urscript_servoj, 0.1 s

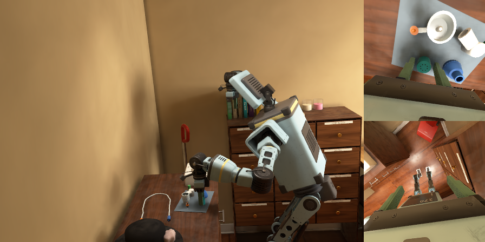R joints 153 27 -82 100 -49 107 -98, 353 -94 321, 0 0 -100, 0 -100 0, 110. L joints -17 74 54 106 81 -105 19, 323 594 23, 0 1 -100, 28 -96 0, 48. Torso joints 435. Base. Camera -314 1994 837, 43 -87 -25, -90 -42 -10
servoj([2.6686, 0.4709, -1.4247, 1.7465, -0.8551, 1.8672, -1.7071]) # right
rq_move(0) # right
servoj([-0.2941, 1.2885, 0.9402, 1.8511, 1.4128, -1.8325, 0.3374]) # left
rq_move(144) # left
set_torso([0.435])
set_base([0.000, 0.000, 0.0000])

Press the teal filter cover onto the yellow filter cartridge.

servoj([-0.2943, 1.2865, 0.9396, 1.8513, 1.4116, -1.8313, 0.3364]) # left
set_base([0.000, 0.000, -0.0003])
